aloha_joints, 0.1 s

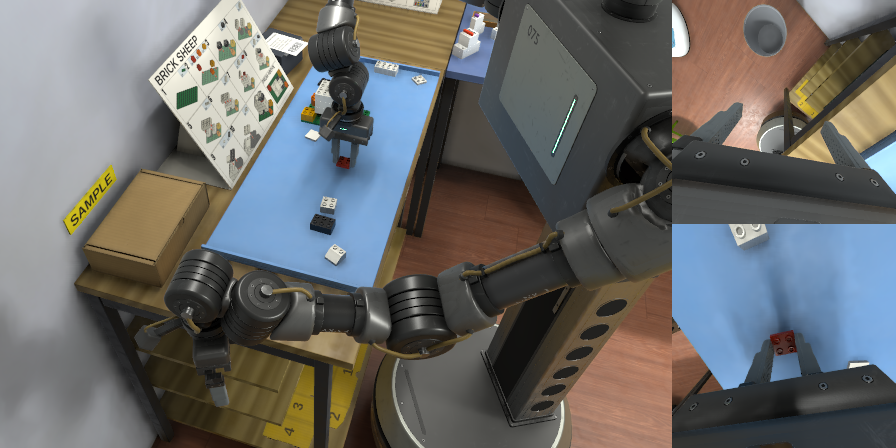R joints 82 56 -123 126 -58 -26 -87, 333 -354 44, 0 0 -100, 88 -48 0, 31. L joints 42 -8 0 69 -17 -112 21, 638 162 112, 0 0 -100, 0 -100 0, 110. Torso joints 806. Base. Camera 562 614 927, -14 -65 -75, -98 18 3
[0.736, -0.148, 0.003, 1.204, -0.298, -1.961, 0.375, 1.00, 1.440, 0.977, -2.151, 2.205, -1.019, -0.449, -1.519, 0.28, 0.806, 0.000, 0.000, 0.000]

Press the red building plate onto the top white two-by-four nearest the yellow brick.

[0.736, -0.148, 0.002, 1.204, -0.298, -1.961, 0.376, 1.00, 1.503, 1.048, -2.137, 2.239, -1.069, -0.399, -1.389, 0.00, 0.806, 0.000, 0.000, 0.000]
